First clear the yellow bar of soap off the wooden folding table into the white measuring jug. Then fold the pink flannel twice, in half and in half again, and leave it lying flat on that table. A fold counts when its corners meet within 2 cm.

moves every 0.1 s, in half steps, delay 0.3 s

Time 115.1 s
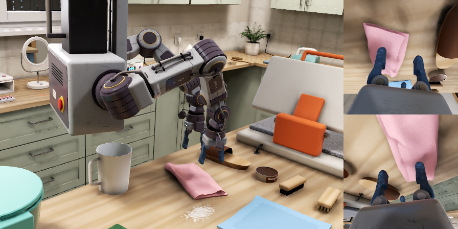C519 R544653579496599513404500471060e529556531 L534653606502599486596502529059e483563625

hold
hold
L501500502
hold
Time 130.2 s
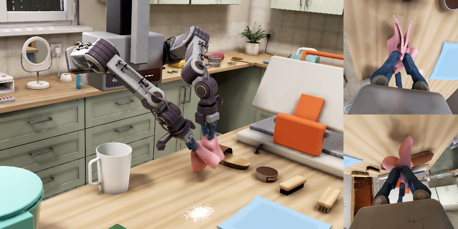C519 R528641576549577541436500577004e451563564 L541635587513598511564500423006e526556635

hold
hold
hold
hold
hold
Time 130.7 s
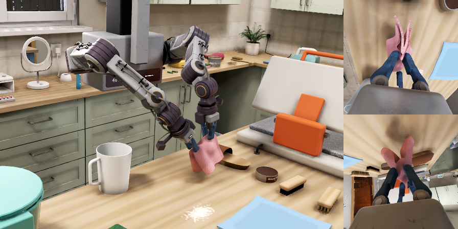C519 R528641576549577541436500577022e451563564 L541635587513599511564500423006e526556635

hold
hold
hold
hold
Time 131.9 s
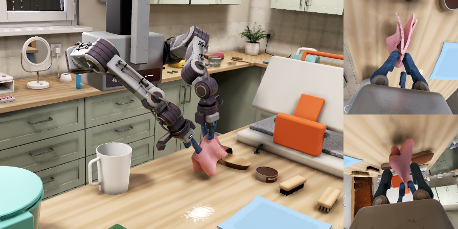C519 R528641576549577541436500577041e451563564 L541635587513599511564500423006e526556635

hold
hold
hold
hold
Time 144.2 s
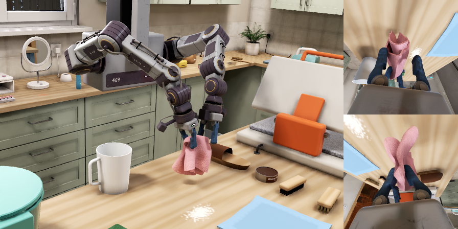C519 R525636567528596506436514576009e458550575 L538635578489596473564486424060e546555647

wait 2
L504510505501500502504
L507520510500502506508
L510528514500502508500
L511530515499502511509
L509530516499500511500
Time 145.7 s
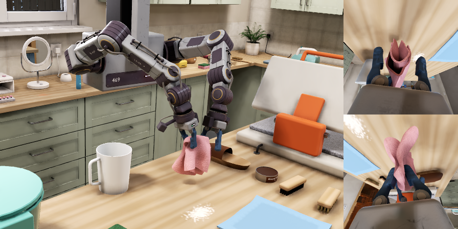C519 R525636567528596506436514576009e458550575 L541643582480594473564491424072e551560650

L498504501500500500475
L496504501
hold
L498502501
hold
L500502500500500500489
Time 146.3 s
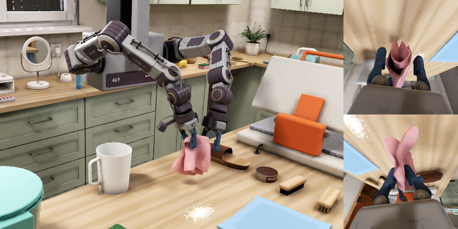C519 R525636567528596506436514576009e458550575 L540643582480594473564491424051e551560650

hold
hold
hold
hold
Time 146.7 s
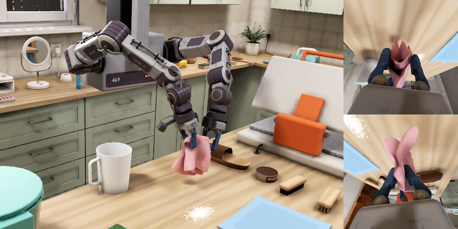C519 R525636567528596506436514576009e458550575 L540643582480594473564491424036e551560650

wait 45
L500500500500500500490
hold
hold
hold
hold
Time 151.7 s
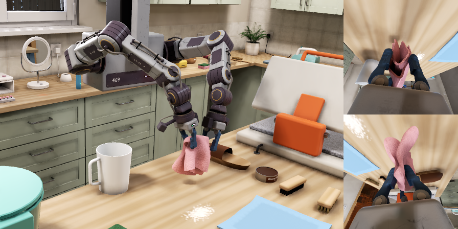C519 R525636567528596506436514576009e458550575 L540643582480594473564491424036e551560650

hold
hold
hold
hold
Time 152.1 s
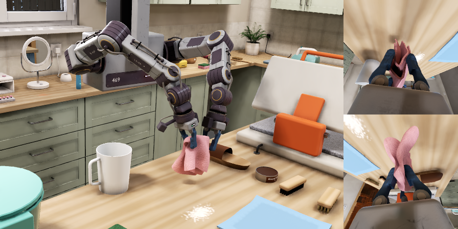C519 R525636567528596506436514576009e458550575 L540643582480594473564491424026e551560650

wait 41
L500500500500500500490
hold
hold
hold
hold
hold
hold
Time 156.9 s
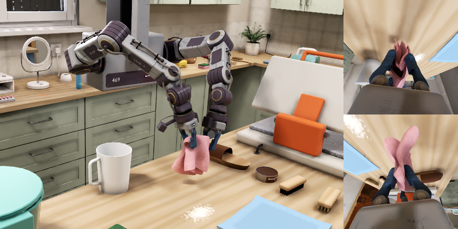C519 R525636567528596506436514576009e458550575 L540643582480594473564491424016e551560650

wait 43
L500500500500500500492
hold
hold
hold
hold
hold
L500500500500500500495
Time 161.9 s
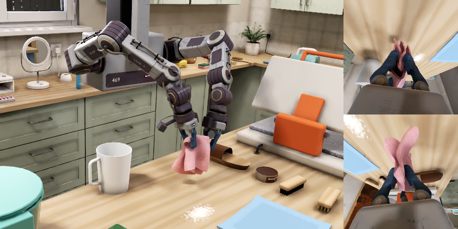C519 R525636567528596506436514576009e458550575 L540643582480594473564491424007e551560650

hold
hold
hold
L500498500
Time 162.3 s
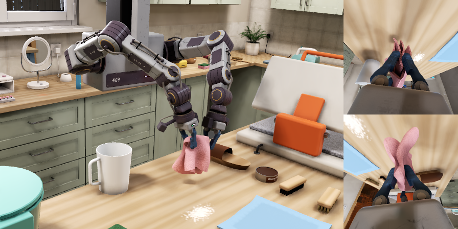C519 R525636567528596506436514576009e458550575 L540643582480594473564491424004e551560650

L501496502501500498500
L502490501504500493500
L504482501508498485500
L506474500510496478500
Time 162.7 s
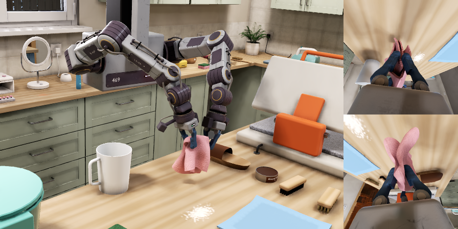C519 R525636567528596506436514576009e458550575 L540643582480594473564491424003e551560650

L510470499513496473500
L508470500513496473500
L506478500511498480500
hold
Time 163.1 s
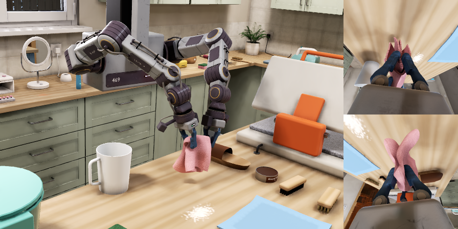C519 R525636567528596506436514576009e458550575 L541641582487596476564490424003e548558648

L502496499
hold
L500500500499500498500
L500500500
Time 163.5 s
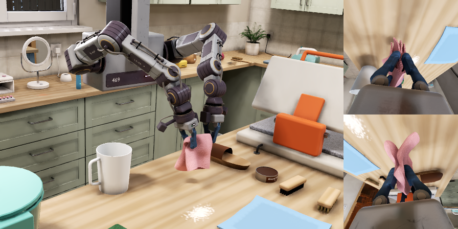C519 R525636567528596506436514576009e458550575 L542637583499598482564486424003e542553645

hold
hold
hold
hold
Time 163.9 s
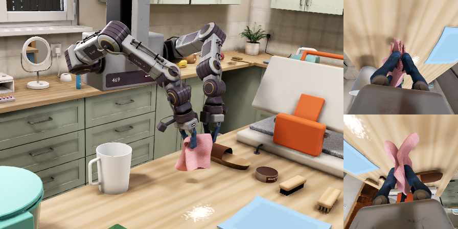C519 R525636567528596506436514576009e458550575 L542637583500598482563486424003e542553645

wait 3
R508508491489500491500 L506508492489500491500e510506505
R514514483478500482500 L514516483477500480500
R516520478468500472500 L518522478467500473500
R518522478463500469500 L520522475463500469500
R518522476463500467500 L520522475462500470500
R520520477463500467500 L520520475461500468500
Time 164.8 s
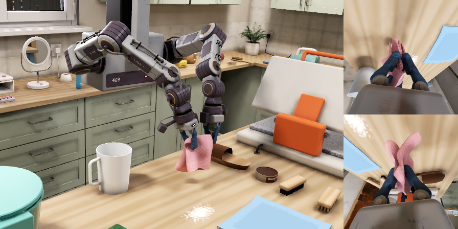C519 R526637566534594500437523575009e458550575 L543638581505597475562477425003e544554646

R518520478461500468500 L520520475461500468500
R518520478461500468500e511528495 L520520475461500468500
R518520478461500468500 L520520475461500468500
R516518478463500469500 L518520478463500469500
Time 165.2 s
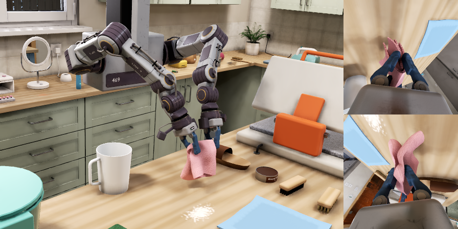C519 R529641563547587484442544569009e459552574 L546642577519589458557456431003e544555646

R512512484472500477500 L512514484472500477500
R506508492
hold
L502500499
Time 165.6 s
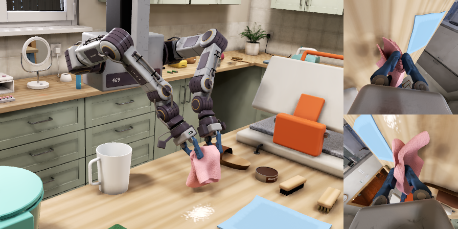C519 R532644558562570466453568556009e461557574 L550645573535572440546431444003e544561643

hold
R500500500499500498500
hold
hold
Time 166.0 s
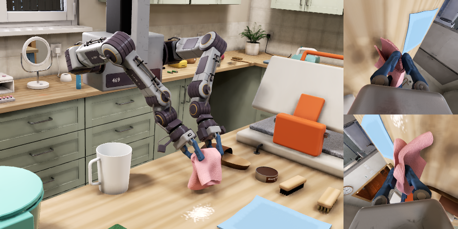C519 R533645558565566463456573552009e462558574 L550646572537568437544427448003e544561643

hold
hold
hold
hold
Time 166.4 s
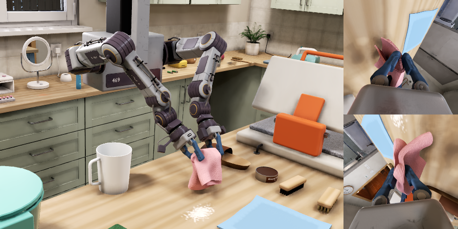C519 R533645558565566463456573552009e462558574 L550646572537568437544427448003e544561643

hold
hold
hold
R490514514 L490514514
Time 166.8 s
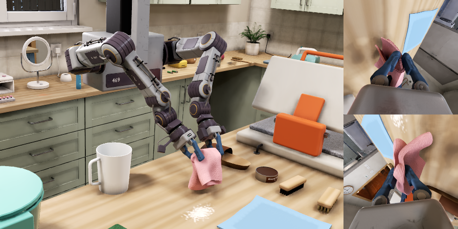C519 R533645558565566463456573552009e462558574 L550646572537568437544427448003e544561643

R478528525 L477530526e506518498
R468540539 L466540540
R463540545 L462540545
R460538548 L460538548
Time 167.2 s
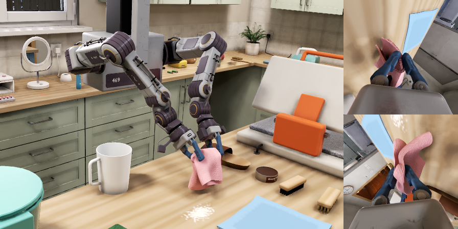C519 R532646559565566463456573552009e462559574 L550647573537568437544427448003e544562643

R458534548 L460536548
R458534548 L458536548
R458534548e508526500 L460534548
R461536550e508530500 L460536548
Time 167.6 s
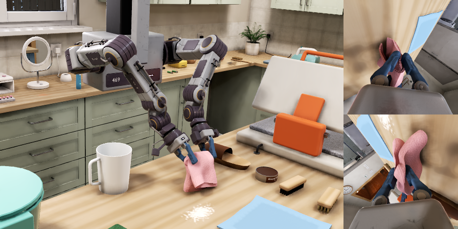C519 R527651565565566463456573552009e463561574 L544652579537568436544427448003e544565642

R461538550 L460536548
R461538550 L460538548
R462538547 L460538548
R462538545 L460538546
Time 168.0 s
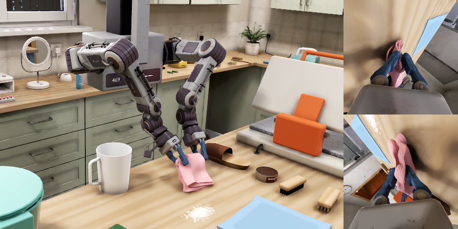C519 R519658574565566463456573552009e465566574 L537659588537568436544427448003e543570640

R462536545 L462534545e494552494
R463530545 L463528543
R467522542 L466522540
R475514528 L475514528
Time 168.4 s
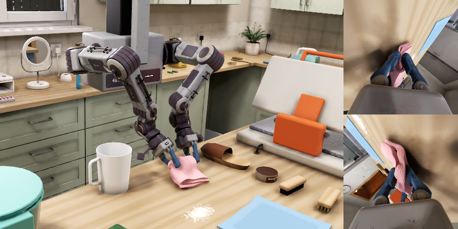C519 R513664581565566463456573552009e467572575 L531665596537568436544427448003e541577638

hold
R495502506
hold
hold
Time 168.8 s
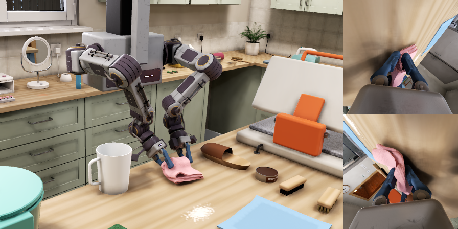C519 R508667587565566463456573552009e467577575 L526668602537568437544427448003e541583638

hold
R500500500500500500515 L500500500500500500513
hold
hold
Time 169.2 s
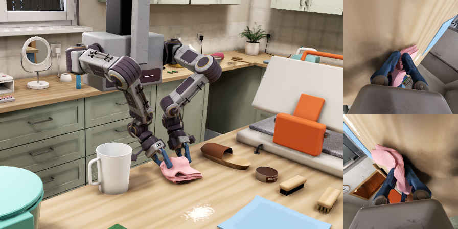C519 R508667588565566462456573552009e467578574 L525668602537568436544427448003e541584638

hold
hold
hold
R502500499500500500508 L505500503500500500506
